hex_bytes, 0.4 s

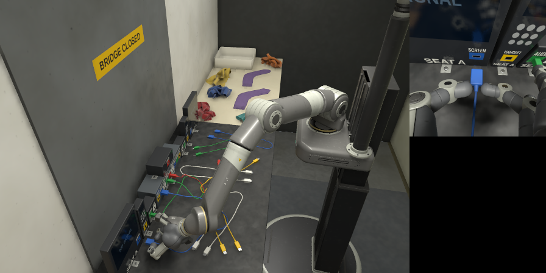R -224 996 731, -70 68 21, 25 -4 97, 13, tips 0 -21 159, 30 100 174, 0 15 161, -30 100 174. Camera 1047, -2 58 82, 100 3 0

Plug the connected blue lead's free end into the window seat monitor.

807800809800800800FFF80080080080082D7EA8008008008008247EB
